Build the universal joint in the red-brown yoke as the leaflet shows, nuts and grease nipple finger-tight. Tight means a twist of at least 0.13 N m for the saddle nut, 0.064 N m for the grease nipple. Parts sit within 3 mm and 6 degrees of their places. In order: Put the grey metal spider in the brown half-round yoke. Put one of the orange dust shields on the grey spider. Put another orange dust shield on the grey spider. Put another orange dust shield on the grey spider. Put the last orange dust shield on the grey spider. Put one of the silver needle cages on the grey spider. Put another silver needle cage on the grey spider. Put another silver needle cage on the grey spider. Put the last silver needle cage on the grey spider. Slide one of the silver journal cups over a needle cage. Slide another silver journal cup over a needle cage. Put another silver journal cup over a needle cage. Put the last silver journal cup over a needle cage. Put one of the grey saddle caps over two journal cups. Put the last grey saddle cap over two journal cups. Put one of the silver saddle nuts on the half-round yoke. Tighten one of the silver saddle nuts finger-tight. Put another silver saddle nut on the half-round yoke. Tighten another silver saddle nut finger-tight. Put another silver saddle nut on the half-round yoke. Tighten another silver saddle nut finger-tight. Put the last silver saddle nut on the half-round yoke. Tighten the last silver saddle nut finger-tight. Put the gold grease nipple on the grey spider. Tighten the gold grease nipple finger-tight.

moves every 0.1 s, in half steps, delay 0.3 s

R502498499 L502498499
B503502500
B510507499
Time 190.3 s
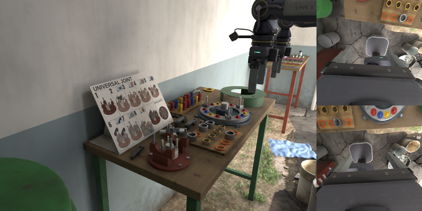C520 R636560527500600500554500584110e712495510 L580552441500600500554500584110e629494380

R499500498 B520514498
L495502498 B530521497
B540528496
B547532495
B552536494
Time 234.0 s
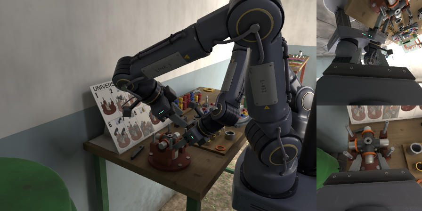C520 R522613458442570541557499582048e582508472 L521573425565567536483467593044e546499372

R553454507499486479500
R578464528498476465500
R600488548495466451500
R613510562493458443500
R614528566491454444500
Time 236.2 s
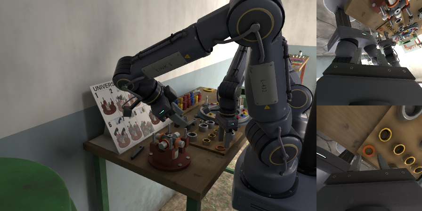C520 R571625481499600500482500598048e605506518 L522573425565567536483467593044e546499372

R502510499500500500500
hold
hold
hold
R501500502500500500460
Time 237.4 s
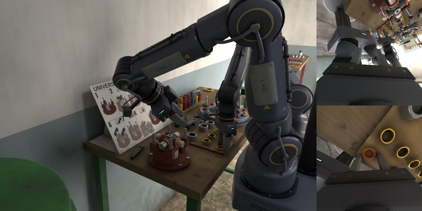C520 R571629481500600500482500598048e600508518 L522573425565567536483467593044e546499372

R502500499500500500490
R502500499500500500490
R503498501501500502490
R503490501
R502480499498504501500
R496466499489518504500
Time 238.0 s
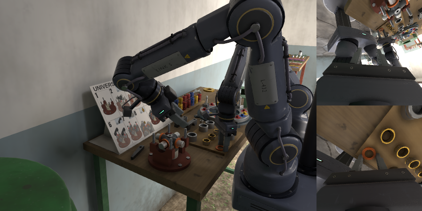C520 R571629480500600500482500598039e600508518 L522573425565567536483467593044e546499372

R485452501478536510500
R472450504463558515500
R460456506448576516500
R448464508438584511500
R439470509432584505500e554550581
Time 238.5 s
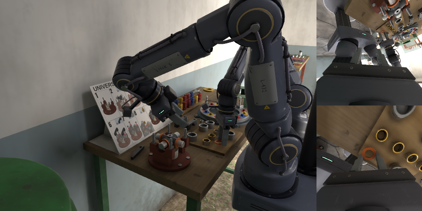C520 R569621481494599490500510600039e609505520 L522573425565567536483467593044e546499372

R434474506425582497500
R434478506418578491500
R434480504414572484500
R436480504412562478500
R434482500408554473500
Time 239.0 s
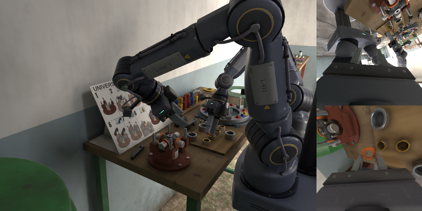C520 R554613482468580450561558554039e626513537 L522573425565567536483467593044e546499372

R435484497406546469500
R433488492402538463500e488666549
R437490488404528462500
R444494479414518467500
R455498474432510475500
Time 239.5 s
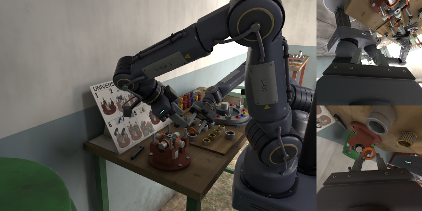C520 R537609483448536423582548468039e630547559 L522573425565567536483467593044e546498372

R470500475459504485500
R483500483483502493500
R494500489497500497500
hold
hold
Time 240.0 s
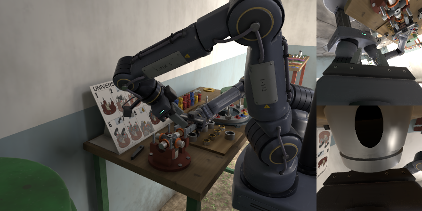C520 R524608478443500418582501443039e623580562 L522573425565567536483467593044e546498372

hold
R502498499
R501498497
R498498494499502503500
R497498491
R497498492
R497498492
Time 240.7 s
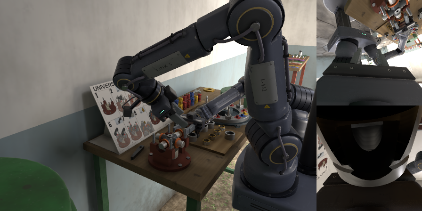C520 R524608477443501418582500443039e621580561 L522573425565567536483467593044e546498372

hold
hold
hold
hold
hold
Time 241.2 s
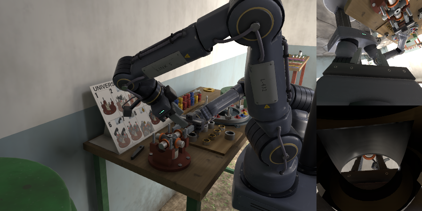C520 R523608476443499418582500443039e620582561 L522573425565567536483467593044e546498372

hold
R501500497
hold
hold
R502498499
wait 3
R501498497
R498498494501498502500
R497496491
R493498486
R490498482
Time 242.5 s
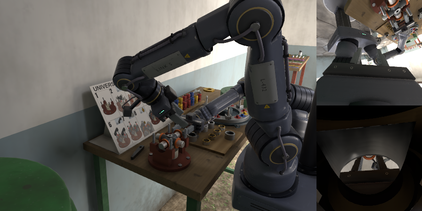C520 R523608475443500418582500443039e620582561 L522573425565567536483467593044e546498372

R489498481
R490498482
R490498484
R494498489
R498498494
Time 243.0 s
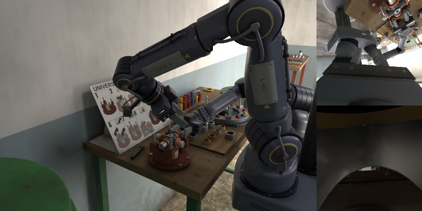C520 R520608472443499418582501443039e616583560 L522573425565567536483467593044e546498372

hold
hold
R501498496500500500510 L502498499500500500495
R501498496500500500505
hold
R501498497
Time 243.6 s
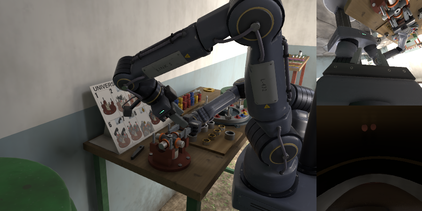C520 R519608470443499418582501443039e614585559 L522573425565567536483467593044e546498372

hold
hold
hold
hold
R503498503
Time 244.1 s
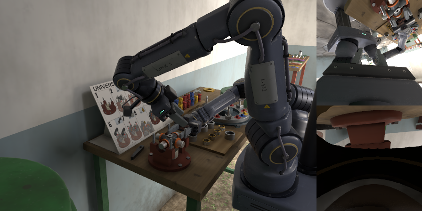C520 R519608470443499418582501443044e614585559 L522573425565567536483467593039e546498372

R506498506
R514494514 L507502508505504502500
R519488525 L516508522513510508500
R524484532 L533518550527520516500
R523484528 L548528581543530525500
R519484523503500501500 L559536602556540531500
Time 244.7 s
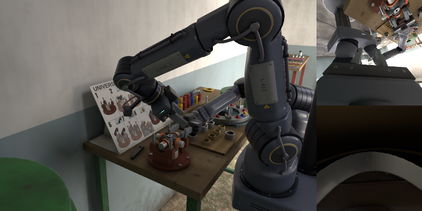C520 R520607472443499418582501443044e615584560 L522573426565567536485465592039e546498372

R515486518511500502500 L564538609559544536500
R521484522527498505500 L568542614561546542500e460520508
R531476534548494509500 L568542614561546542500
R542466547566490513500 L565542613560544543500
R552458556579484514500 L566544615561544546500
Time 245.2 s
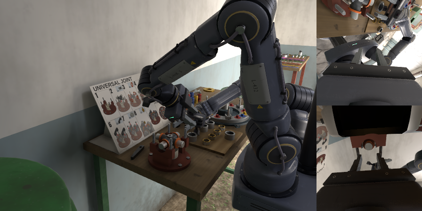C520 R525603478443504418582505443044e622576562 L535582449561566544525431568039e543499374

R557456560586476514500e546306426 L568546614560544549500
R561454565589468511500e545324406 L567546612558542550500
R564452568590458509500e539352395 L565546611556542550500
R568446572592448503500e536374392 L565550613557542552500
R568448572586442497500 L561554608553540553500
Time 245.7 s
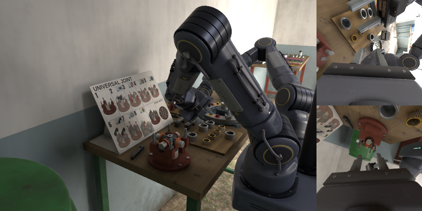C520 R537594492451548427586543471044e632534553 L552593478556563554570429510039e525509382

R568448573584438492500 L561560606553540555500
R568448573578434485500 L555564595548536551500
R565448570571432479500 L543566574539530544500
R555456559557440476500 L527558548526520531500
R540468541539456480500 L512540523515510518500
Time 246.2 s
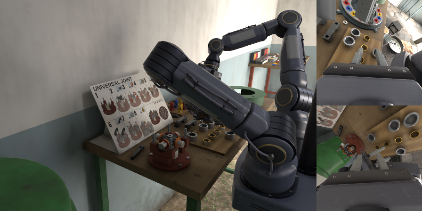C520 R554581510479592467580536548044e640505528 L569608506550558564586475455039e507528409

R523480522523474488500 L505522507
R509492507
hold
R502500499499500498500
hold
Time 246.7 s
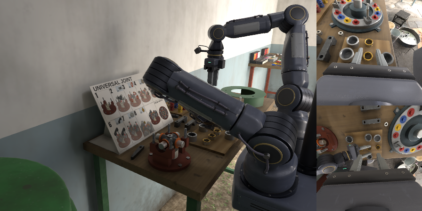C520 R564573522500600500557500582044e641500520 L574619515548557567582500442039e506539426

hold
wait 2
R501500496 L499500496
hold
hold
L502498499
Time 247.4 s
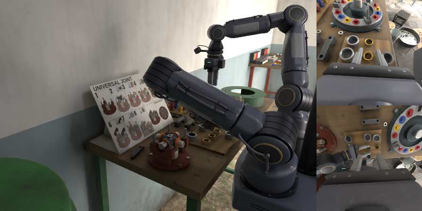C520 R564573522501600500557500583044e641500520 L573619515547557567582500443039e506539426

hold
R501498497
L501504497
L501512497
L499522498
L500528500501500502500
L500524500
